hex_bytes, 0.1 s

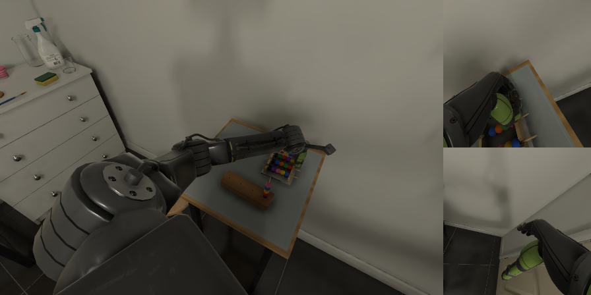R 511 240 -13, 0 100 0, 78 0 62, 96, tips 15 -12 123, 21 106 124, 4 106 125, -13 107 122, -28 104 102. L 293 615 515, 14 99 -9, -48 -1 -88, 0, tips 18 -36 106, 19 -53 108, 7 -45 62, -10 -43 56, -22 -41 51. Base. Head 51 46. Camera 634, 0 72 70, 100 0 0

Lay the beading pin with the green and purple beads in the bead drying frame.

800800800800800800000800800800800800800800800800800800800800800800800800800800800800EDD8008008007FE7ED7FD80080D84080080D826800800800800800800800800
